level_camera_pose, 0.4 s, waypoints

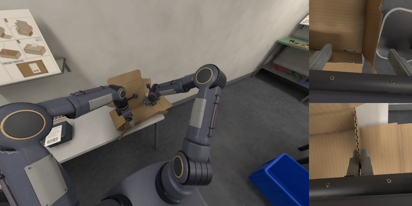R -38 635 562, -20 92 35, 86 0 51, 2. L -161 565 378, 9 100 1, 54 -4 -84, 109. Base. Camera 664, 0 74 67, 100 0 0
R490659390480592535586500551002 L460641344509600501554496416109 B500500500

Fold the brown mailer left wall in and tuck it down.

R490659391480592534586500551003 L458652343511599501553495415109
